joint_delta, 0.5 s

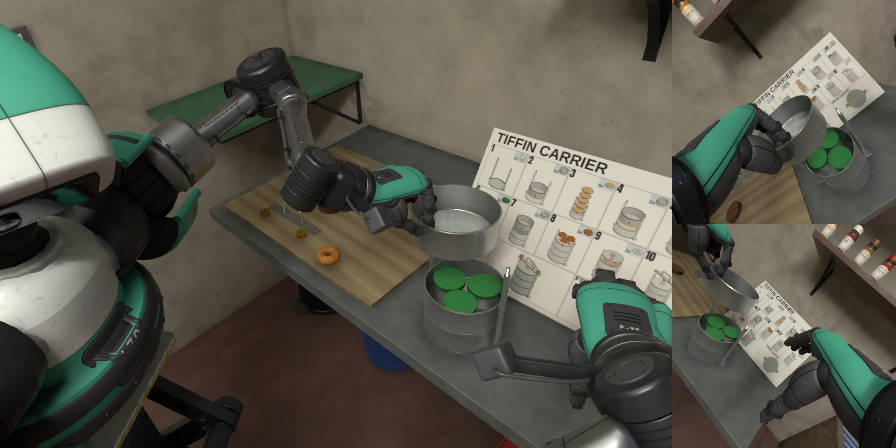R joints 84 7 -37 48 88 -75 -50, 651 38 278, 8 38 -92, 20 90 39, 96, tips 15 -12 123, 21 106 124, 4 106 125, -13 107 122, -28 104 102. L joints 124 58 -105 132 51 -107 106, 478 253 266, 26 23 -94, -70 -63 -35, 0, tips 15 -40 123, 23 -51 125, 7 -53 125, -10 -43 56, -22 -42 51. Torso joints 235. Base. Camera 483 -313 706, -19 78 -60, 98 16 -10

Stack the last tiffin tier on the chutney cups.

R501500500501500500501500t500500500i500500500r500500500 L510420498480541479555501t506467482i495520489m497518488r500501500l501500500 T499 B500500500
